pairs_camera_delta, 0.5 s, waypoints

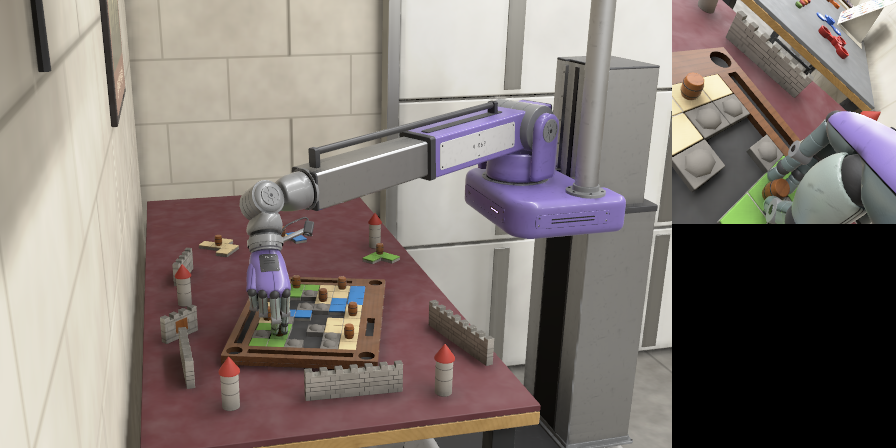R -104 183 1450, 0 94 34, 18 33 -93, 10, tips 14 34 122, 24 59 122, 6 58 122, -8 29 64, -17 31 56. Base. Camera 672, -1 -95 -32

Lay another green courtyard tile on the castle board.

position x=+0 y=+0 z=+0 grip=+20 thumb thumb_x=+0 thumb_y=-9 thumb_z=-1 index index_x=+0 index_y=+10 index_z=+0 middle middle_x=+0 middle_y=+12 middle_z=+0 ring ring_x=+0 ring_y=+1 ring_z=+7 little little_x=+0 little_y=+0 little_z=+5 | base forward=+0 left=+0 turn_left=+0.0
